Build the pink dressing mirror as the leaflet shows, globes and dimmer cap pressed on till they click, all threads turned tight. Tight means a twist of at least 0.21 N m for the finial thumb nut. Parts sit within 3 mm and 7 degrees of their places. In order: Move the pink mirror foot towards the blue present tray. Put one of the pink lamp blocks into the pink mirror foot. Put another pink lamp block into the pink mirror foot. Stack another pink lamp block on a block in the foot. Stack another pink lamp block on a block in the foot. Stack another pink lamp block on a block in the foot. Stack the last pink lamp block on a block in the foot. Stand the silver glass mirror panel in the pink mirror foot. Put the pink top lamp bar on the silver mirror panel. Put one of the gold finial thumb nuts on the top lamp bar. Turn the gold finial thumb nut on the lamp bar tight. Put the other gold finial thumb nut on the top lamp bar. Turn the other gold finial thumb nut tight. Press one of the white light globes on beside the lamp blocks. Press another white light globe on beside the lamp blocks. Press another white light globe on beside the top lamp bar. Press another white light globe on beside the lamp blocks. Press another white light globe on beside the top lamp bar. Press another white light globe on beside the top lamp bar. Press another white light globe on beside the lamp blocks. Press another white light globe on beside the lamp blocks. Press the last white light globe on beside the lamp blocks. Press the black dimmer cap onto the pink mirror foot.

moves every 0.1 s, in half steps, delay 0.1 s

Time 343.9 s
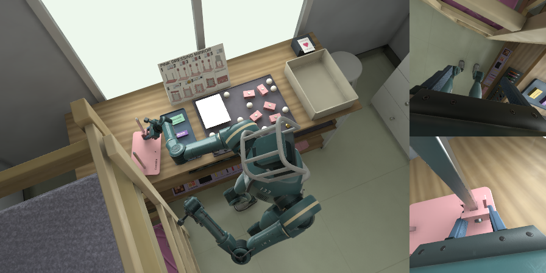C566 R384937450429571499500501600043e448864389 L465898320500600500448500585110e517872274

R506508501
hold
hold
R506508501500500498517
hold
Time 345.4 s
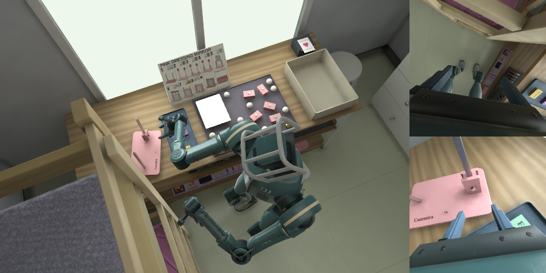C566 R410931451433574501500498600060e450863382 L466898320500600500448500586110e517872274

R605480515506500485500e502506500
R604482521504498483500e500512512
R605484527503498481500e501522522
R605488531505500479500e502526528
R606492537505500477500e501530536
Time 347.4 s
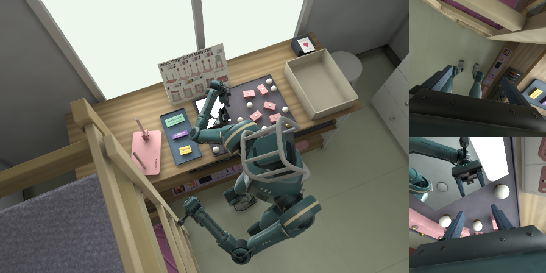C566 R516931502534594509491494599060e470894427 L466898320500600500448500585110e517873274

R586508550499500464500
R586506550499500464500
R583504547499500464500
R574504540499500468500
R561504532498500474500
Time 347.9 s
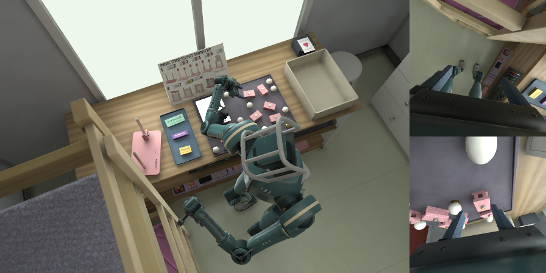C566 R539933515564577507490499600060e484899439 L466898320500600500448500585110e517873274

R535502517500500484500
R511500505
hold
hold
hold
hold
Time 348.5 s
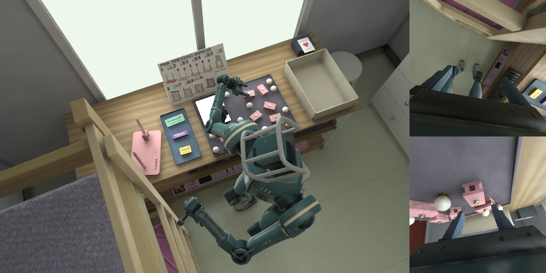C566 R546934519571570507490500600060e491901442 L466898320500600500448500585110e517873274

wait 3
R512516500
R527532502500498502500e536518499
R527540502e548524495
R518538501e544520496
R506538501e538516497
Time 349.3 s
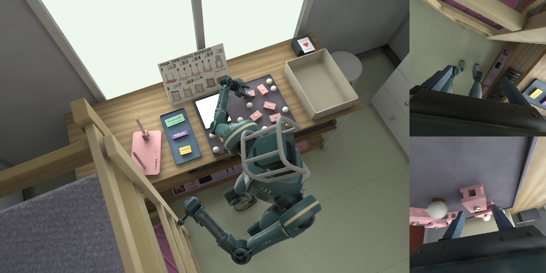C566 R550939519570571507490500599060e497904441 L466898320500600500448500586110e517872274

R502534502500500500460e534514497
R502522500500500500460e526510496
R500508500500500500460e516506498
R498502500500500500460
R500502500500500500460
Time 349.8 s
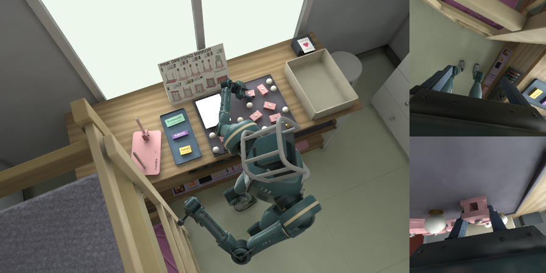C566 R551946519570571507490500599044e505907440 L466898320500600500448500585110e517873274

R500502500500500500490
R500502500500500500490
R500502500500500500490
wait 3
R500468500
R498432498502502502500
R489412493516510502500
R473414484535522501500
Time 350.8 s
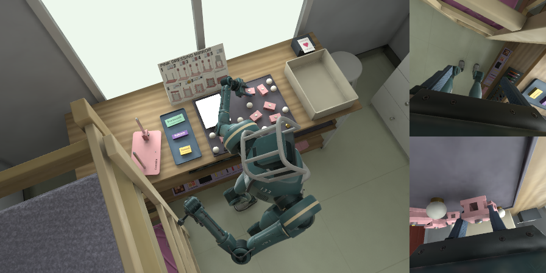C566 R550937519570571508491497600043e504907441 L466898320500600500448500585110e517873274

R448432473555536506500
R427450468573542514500
R411462468572540520500
R401468472563532527500
R398472476555524533500
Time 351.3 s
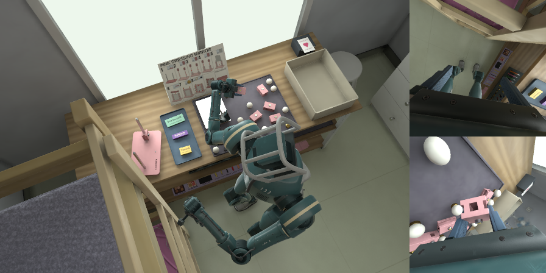C566 R532921511566570526526446580043e490908429 L466898320500600500448500585110e517873274

R396472479548518536500
R394474477540514537500
R394474477534512538500
R394474477528508540500
R393472475524504541500
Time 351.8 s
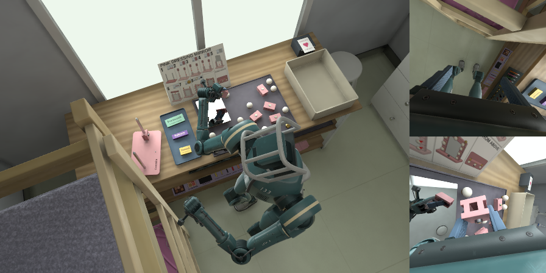C566 R506914506549575545555434551043e475903412 L466898320500600500448500585110e517873274

R393470473520500540500
R395470471516498538500
R395468469512496539500
R396466466509494537500
R398464462505490536500
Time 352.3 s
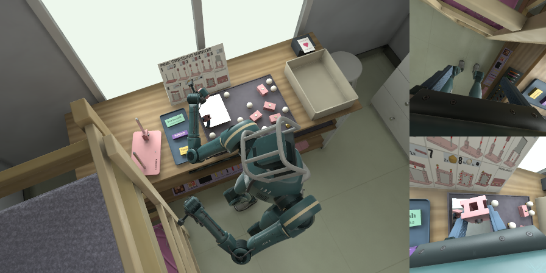C566 R474905497516579559579454540043e466896399 L466898320500600500448500585110e517873274

R401462458503488536500
R402460453503488534500
R404460451501486532500
R406458447500484528500
R409456444500482528500
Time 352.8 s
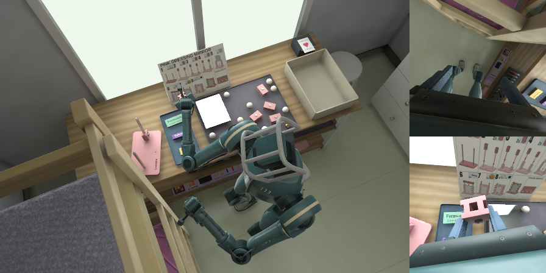C566 R447894484484578560585480549043e461887386 L466898320500600500448500585110e517873274

R413456440498478527500
R416456435495476525500
R417456431497476521500
R421456426497476519500
R426456422496472517500
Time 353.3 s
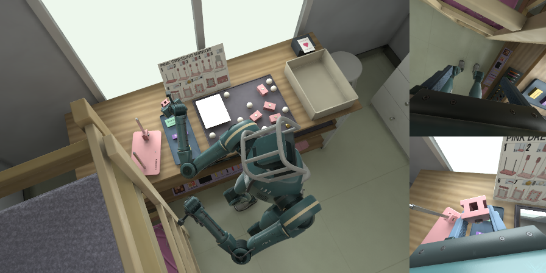C566 R423881466455572552575499566043e460879374 L466898320500600500448500585110e517873274

R432456417496470517500
R437460412498468514500
R441462409499468510500
R446466405499466506500
R449470400499464504500
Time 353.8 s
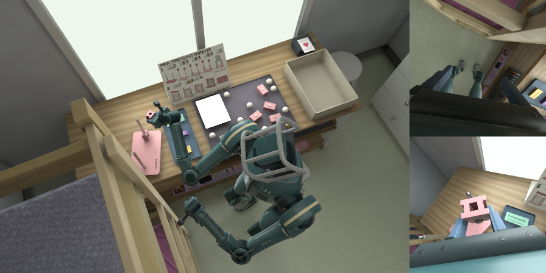C566 R406870443434567535553509584043e462873363 L466898320500600500448500585110e517873274

R457476397502462502500
R463480394504460499500
R470488391505458495500
R478496390507458491500
R486504403509462491500
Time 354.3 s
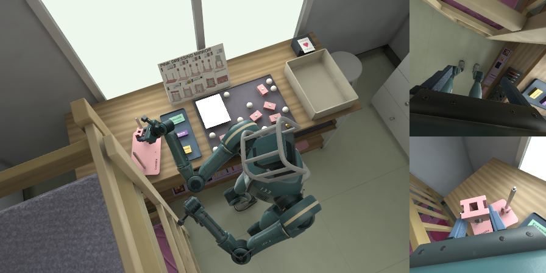C566 R396865414427567510518506598043e467870355 L466898320500600500448500585110e517873274

R491508423509468491500e515518494
R496506456505482495500e507520505
hold
hold
hold
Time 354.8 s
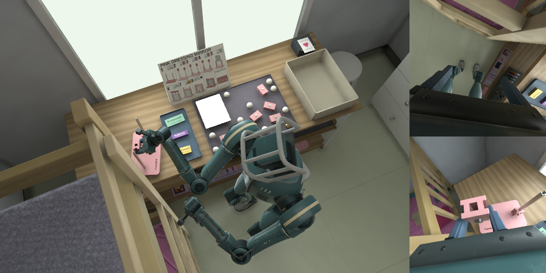C566 R394866400429570500500500600043e471872352 L466898320500600500448500585110e517873274

hold
hold
R474512500
R450524501500502498500
R452530501
R466530501
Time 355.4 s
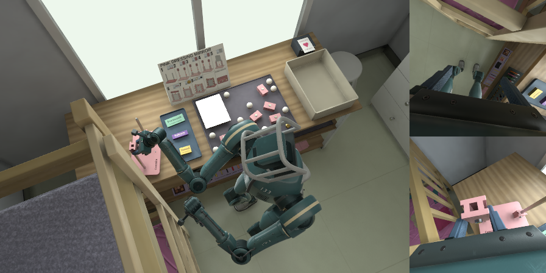C566 R387869400430571501501500600043e469873354 L466898320500600500448500585110e517873274

R484530500
R496532501
R500532500
R502528500
R502516500
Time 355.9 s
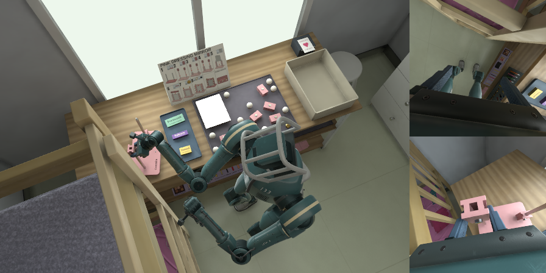C566 R384878400429571501501500600043e470876356 L466898320500600500448500585110e517873274

hold
hold
R502532500
R502564500e525542508
R502584500e533558520
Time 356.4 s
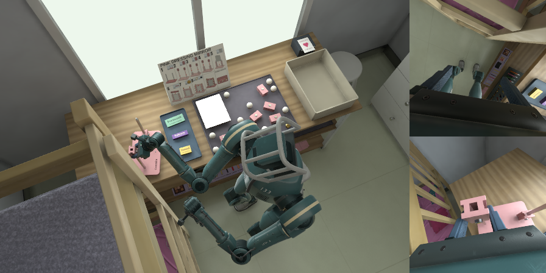C566 R384884400429571501501500600043e472879356 L466898320500600500448500585110e517873274

R502588500e537556519
R502592500e540560527
R504592499e540556527
R504592499
R504592501
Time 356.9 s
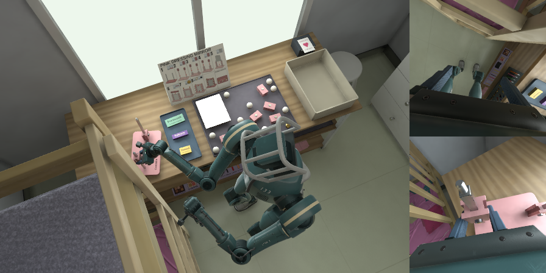C566 R384908400429571500501500600043e482895362 L466898320500600500448500585110e517872274

R504592501
R504590501
R504584501
R506572501
R506556501
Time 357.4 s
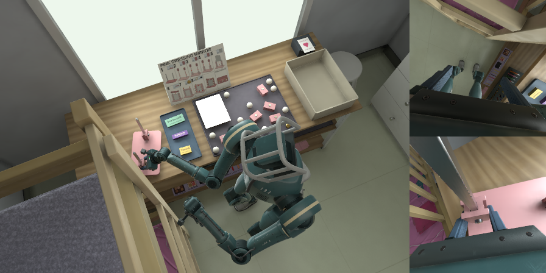C566 R384932400429571500500500600043e489902366 L466898320500600500448500585110e517872274

R506542501
R506522501
R506508499
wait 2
R506506499500500500517
hold
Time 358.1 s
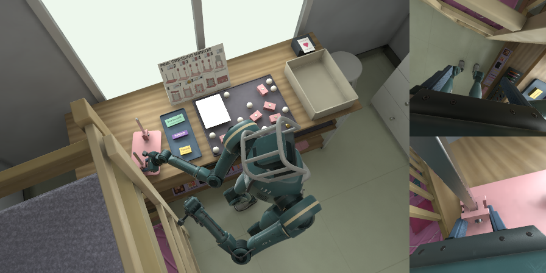C566 R384939400429571500501500600043e491904369 L466898320500600500448500585110e517872274

R502502500
hold
R516492500
R545480502e536510487
R566466511499500496500e544510486
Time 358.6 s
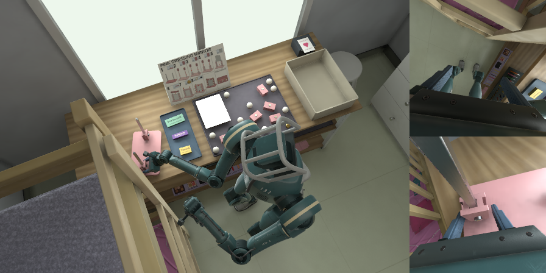C566 R386939400429571500501500600060e493905368 L466898320500600500448500585110e517872274

R573458530499502492500e529504488
R570454553496502486500e507506507
R561454570495502482500e485514538
R554454579495502479500
R554456583493502477500
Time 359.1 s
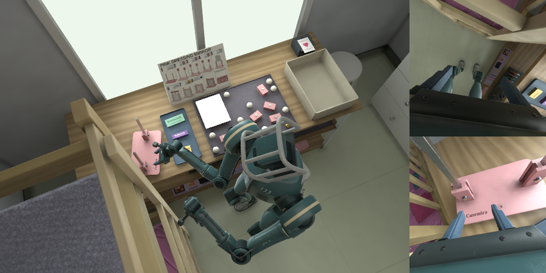C566 R404928411436577500502502600060e498908369 L466898320500600500448500585110e517872274

R556456583493502477500
R558458583493502477500
R555466573495502479500
R542476555495502482500
R535482544498502486500e468488529
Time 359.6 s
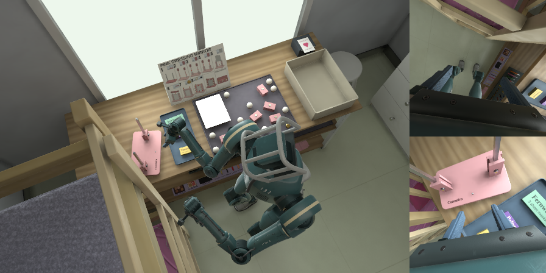C566 R419917432453588496505507600060e486908385 L466898320500600500448500585110e517872274

R530482542498504488500e442464492
R537482547498504486500e405420457
R555480559497504478500e382386466
R570480569494504471500e392384505
R581482573493504469500e419408542
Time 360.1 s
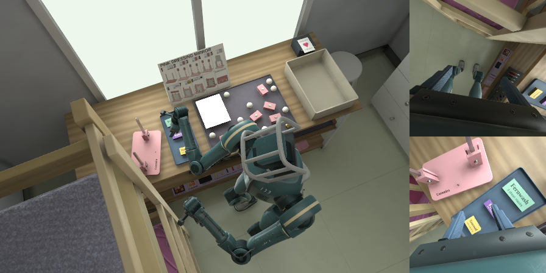C566 R428913444463593495509509599060e467893383 L466898320500600500448500585110e517873274

R587486572493506469500e446434558
R591488570495506468500e461450564
R592494568497506468500e469454565
R596500563497506468500e477456562
R599504557495504468500e482458561
